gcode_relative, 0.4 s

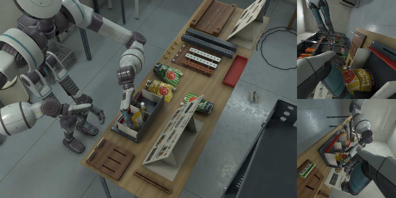R 578 -265 197, 84 -14 -52, 17 98 1, 34, tips 21 31 153, 30 85 154, 5 85 154. L 708 -77 118, 70 -3 -72, -1 100 -5, 119, tips 21 14 152, 30 -129 153, 6 -130 154. Base. Camera 1216 -812 1499, -30 51 -81, 87 50 -1

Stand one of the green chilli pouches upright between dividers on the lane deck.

T2 G91 G1 X-8.4 Y-0.1 Z8.0
